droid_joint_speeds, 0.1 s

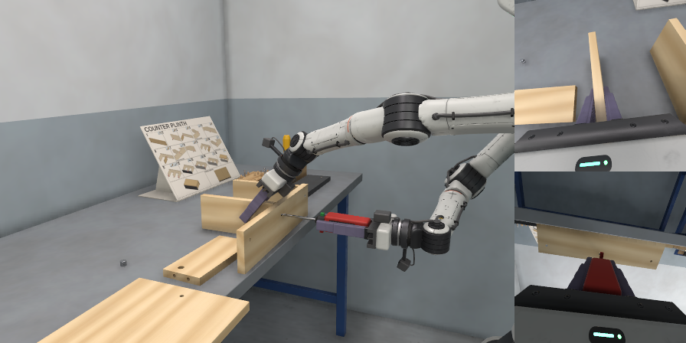R joints 40 -5 -90 73 -52 -82 -80, 561 94 63, 100 1 2, -1 100 -1, 42. L joints 88 2 -115 38 -104 43 -127, 778 98 56, 64 2 -76, 2 -100 0, 18. Torso joints 315. Base. Camera 261 1071 420, 43 -88 -21, -90 -44 -3

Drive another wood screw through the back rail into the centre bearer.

[0.01, -0.01, 0.01, -0.04, 0.01, 0.03, 0.01, 0.75, 0.00, 0.00, 0.00, 0.00, 0.00, 0.00, 0.00, 1.00, 0.000, 0.000, 0.000, 0.00]
